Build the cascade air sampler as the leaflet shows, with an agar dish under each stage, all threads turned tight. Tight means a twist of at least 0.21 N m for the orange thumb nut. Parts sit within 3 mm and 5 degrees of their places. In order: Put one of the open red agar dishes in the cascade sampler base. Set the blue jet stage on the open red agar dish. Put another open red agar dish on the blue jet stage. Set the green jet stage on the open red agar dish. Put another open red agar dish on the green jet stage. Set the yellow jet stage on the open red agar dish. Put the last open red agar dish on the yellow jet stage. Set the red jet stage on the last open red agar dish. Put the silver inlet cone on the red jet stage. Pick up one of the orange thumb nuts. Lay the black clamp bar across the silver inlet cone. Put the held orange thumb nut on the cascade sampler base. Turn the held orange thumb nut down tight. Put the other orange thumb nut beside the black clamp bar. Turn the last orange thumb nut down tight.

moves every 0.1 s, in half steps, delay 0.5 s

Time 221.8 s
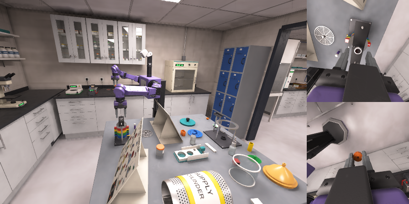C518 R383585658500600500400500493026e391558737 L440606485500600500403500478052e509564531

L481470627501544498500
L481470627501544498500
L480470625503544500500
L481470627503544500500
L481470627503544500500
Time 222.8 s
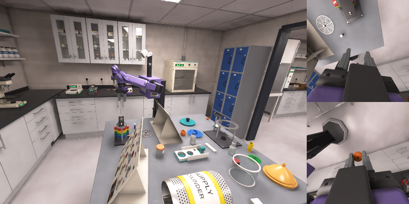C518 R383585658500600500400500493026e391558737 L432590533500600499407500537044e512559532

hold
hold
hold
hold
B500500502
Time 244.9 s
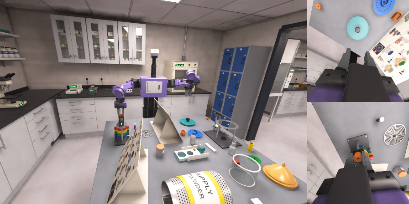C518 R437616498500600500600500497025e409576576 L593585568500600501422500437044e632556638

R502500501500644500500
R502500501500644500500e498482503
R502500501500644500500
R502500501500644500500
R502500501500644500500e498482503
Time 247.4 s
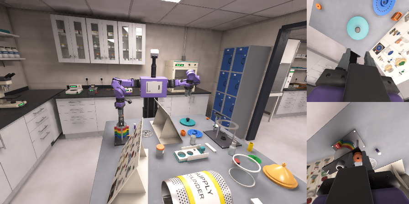C518 R437616498500600500515500599026e409558577 L593585568500600501422500437044e632556638

R497500500500358500500e494524498
R497500500500356500500
R500500500502356501500e500522497
R500500500500358500500
R500500500502358501500e500524500
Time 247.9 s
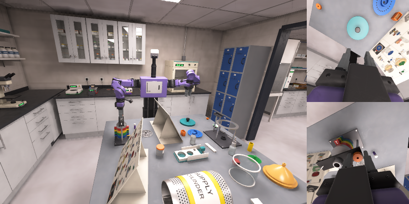C518 R437616498500600500474500597036e408560577 L593585568500600501422500437044e632556638

R500500500500358500500
R500500500500356500500
R500500500501356498500e500518500
R500500500500356500500
R500500500500356500500e502522494
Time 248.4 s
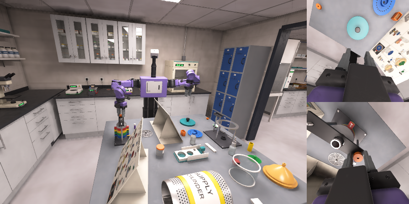C518 R437616498500600500403500526036e408564577 L593585568500600501422500437044e632556638

R500500500500356500500
R500500500500356500500e501524496
R499500502500358500500
R500500500500358500500
R500500500500358500500e505516496
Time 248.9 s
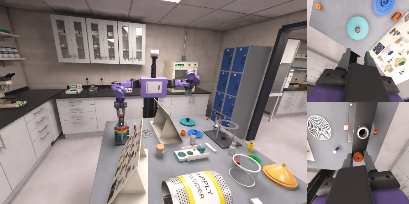C518 R437616498500600500429500429036e408568577 L593585568500600501422500437044e632556638

R500500500500356500500
R500500500500356500500e505520496
R500498500500356500500
R500500500500356500500e506524499
R500500500500356500500
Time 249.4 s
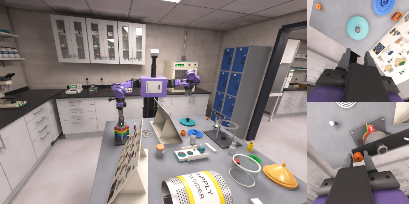C518 R437616498500600500525500403036e408572576 L593585568500600501422500437044e632556638

R500500500500356500500
R500500500500356500500e507520498
R500500500500372500500
R500500500500450500500
R500500500500540500487
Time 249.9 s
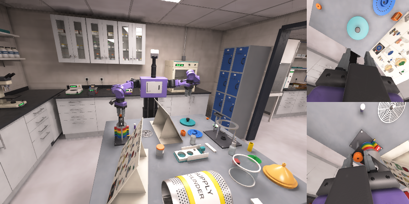C518 R437616498500600500597500474036e409576576 L593585568500600501422500437044e632556638

R499500502500610500500e496486499
R502500501498636499500
R502500501498644499500
R502500501500644500495e495482504
R502500501500644500500
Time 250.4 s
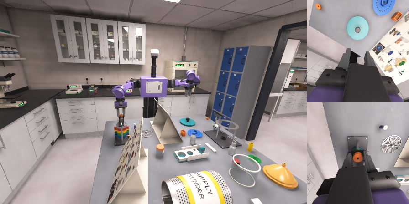C518 R437616498499600500594501535027e410578576 L593585568500600501422500437044e632556638

R502500501500644500500e498486499
R502500501500644500500
R502500501500644500500e496486499
R502500501500644500500
R502500501500644500500e498488499
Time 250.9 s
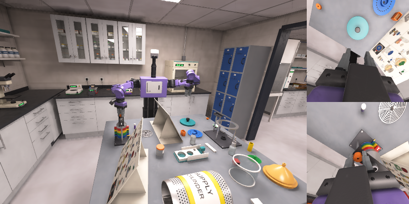C518 R437616498500600500579500439027e409574576 L593585568500600501422500437044e632556638

R502500501500644500500
R502500501500644500500
R502500501499644502500e498480503
R502500501499642502500
R502500501500642500500e499486502
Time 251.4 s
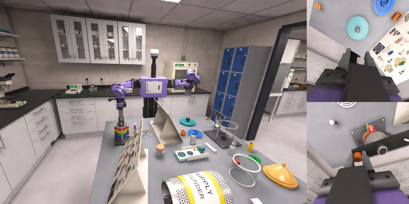C518 R437617498500600500486500401027e408570576 L593585568500600501422500437044e632556638

R502500501500644500500
R502500501500644500500
R502500501500644500500e500482503
R502500501500644500500
R502500501500644500500e502484501
